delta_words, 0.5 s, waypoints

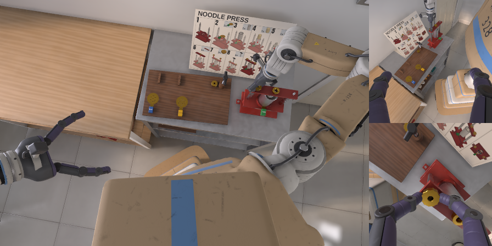R 290 906 326, 0 100 0, 87 0 49, 22, tips 0 -20 145, 0 19 146. L -221 557 64, 68 64 36, 46 1 -89, 126, tips 0 75 146, 0 -74 147. Base. Camera 1921, 0 98 19, 100 0 0

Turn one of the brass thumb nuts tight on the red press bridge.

R right 0 cw 68 close 15t500527487i500462479 L right 0 tipaway 0 B500500500
